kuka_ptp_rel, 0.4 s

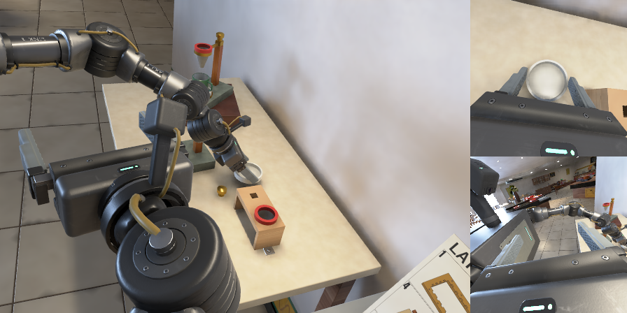R joints 63 56 -18 132 -38 42 -68, 339 -155 1314, -20 98 -7, 98 19 -5, 110. L joints 80 29 -105 67 -31 -22 -64, 770 264 846, 67 -6 -74, -9 -100 0, 81. Torso joints 730. Base. Camera 323 -519 1567, 36 71 -61, 92 -36 13

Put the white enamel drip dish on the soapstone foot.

R: PTP_REL {A1 0.00, A2 0.01, A3 0.03, A4 0.06, A5 0.03, A6 -0.03, A7 0.06}
L: PTP_REL {A1 0.43, A2 0.25, A3 0.24, A4 0.55, A5 -0.60, A6 -0.13, A7 0.21}
L: GRIP(70.5)
